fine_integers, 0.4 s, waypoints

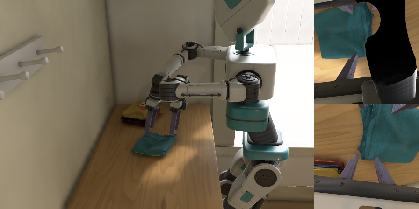R 533 13 50, 21 13 -97, 10 98 15, 51. L 396 31 58, 15 13 -98, -9 -99 -14, 56. Base. Camera 81 1556 887, 23 -89 -40, -97 -24 -4
53316,1262,5030,1686,29209,2122,5085,39636,3113,5765,-29922,1550,-2089,5601,0,0,0

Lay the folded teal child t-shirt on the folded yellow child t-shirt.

53414,854,3939,1688,29170,2193,5085,39843,2010,4103,-29911,1670,-2235,5601,1,1,0
